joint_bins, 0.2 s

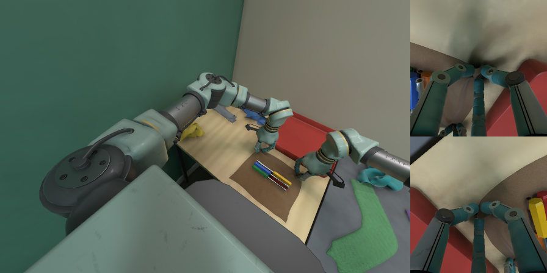R joints 84 22 -105 81 -117 85 99, 551 -115 17, 0 0 -100, -45 89 0, 11, tips 0 -8 147, 11 6 147, -16 10 148. L joints 84 17 -106 73 -115 84 77, 569 87 16, 0 -1 -100, 72 70 -1, 14, tips 0 12 148, 13 -8 147, -15 -8 147. Torso joints 362. Base. Camera 85 49 591, 49 41 -77, 64 -77 0

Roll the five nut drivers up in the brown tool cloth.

128 128 128 128 128 128 128 6 128 131 129 126 127 129 128 128 128 128 128 128 128 128 128 128 10 128 127 127 127 129 128 128 128 128 128 128 128 128
